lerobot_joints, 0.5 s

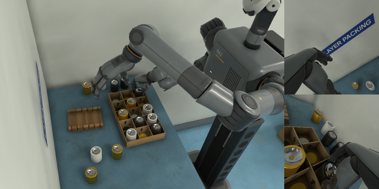R joints -36 19 -12 122 -25 -74 80, 319 -386 67, 0 -1 -100, 46 -89 1, 46, tips 17 15 124, 26 77 125, 6 78 125, -14 42 57. L joints 101 42 -64 74 -107 87 -127, 620 -19 534, 0 0 -100, -100 0 0, 96, tips 17 13 122, 29 -106 123, 6 -107 125, -18 -107 121. Torso joints 786. Base. Camera 841 611 1186, -34 -61 -71, -91 39 9
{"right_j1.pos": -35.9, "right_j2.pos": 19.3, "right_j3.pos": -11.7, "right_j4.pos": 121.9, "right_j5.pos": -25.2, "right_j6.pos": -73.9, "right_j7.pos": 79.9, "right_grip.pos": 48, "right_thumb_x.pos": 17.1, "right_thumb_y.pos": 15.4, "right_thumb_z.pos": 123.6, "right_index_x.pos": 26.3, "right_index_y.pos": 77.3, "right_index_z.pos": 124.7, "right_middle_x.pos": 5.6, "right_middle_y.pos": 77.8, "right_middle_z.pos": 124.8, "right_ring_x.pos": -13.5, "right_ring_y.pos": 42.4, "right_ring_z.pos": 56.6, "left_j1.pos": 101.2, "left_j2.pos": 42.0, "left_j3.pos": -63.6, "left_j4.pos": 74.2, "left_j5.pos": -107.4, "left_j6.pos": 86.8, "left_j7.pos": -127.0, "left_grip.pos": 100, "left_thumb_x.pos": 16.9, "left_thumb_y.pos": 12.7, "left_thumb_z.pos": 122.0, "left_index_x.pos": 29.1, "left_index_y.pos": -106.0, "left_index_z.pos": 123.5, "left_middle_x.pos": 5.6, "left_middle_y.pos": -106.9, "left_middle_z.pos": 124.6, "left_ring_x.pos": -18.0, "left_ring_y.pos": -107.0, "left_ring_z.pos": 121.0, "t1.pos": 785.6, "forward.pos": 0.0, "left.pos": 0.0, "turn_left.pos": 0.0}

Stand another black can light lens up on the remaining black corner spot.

{"right_j1.pos": -36.0, "right_j2.pos": 19.3, "right_j3.pos": -11.7, "right_j4.pos": 122.0, "right_j5.pos": -25.1, "right_j6.pos": -74.0, "right_j7.pos": 79.9, "right_grip.pos": 57, "right_thumb_x.pos": 16.9, "right_thumb_y.pos": 9.4, "right_thumb_z.pos": 123.8, "right_index_x.pos": 26.9, "right_index_y.pos": 83.3, "right_index_z.pos": 124.9, "right_middle_x.pos": 5.6, "right_middle_y.pos": 83.3, "right_middle_z.pos": 125.0, "right_ring_x.pos": -13.3, "right_ring_y.pos": 41.6, "right_ring_z.pos": 57.0, "left_j1.pos": 101.2, "left_j2.pos": 42.0, "left_j3.pos": -63.6, "left_j4.pos": 74.2, "left_j5.pos": -107.4, "left_j6.pos": 86.8, "left_j7.pos": -127.0, "left_grip.pos": 100, "left_thumb_x.pos": 16.8, "left_thumb_y.pos": 12.6, "left_thumb_z.pos": 122.0, "left_index_x.pos": 29.1, "left_index_y.pos": -106.0, "left_index_z.pos": 123.5, "left_middle_x.pos": 5.6, "left_middle_y.pos": -106.9, "left_middle_z.pos": 124.6, "left_ring_x.pos": -18.0, "left_ring_y.pos": -107.0, "left_ring_z.pos": 121.0, "t1.pos": 785.6, "forward.pos": -0.1, "left.pos": 0.0, "turn_left.pos": 0.0}
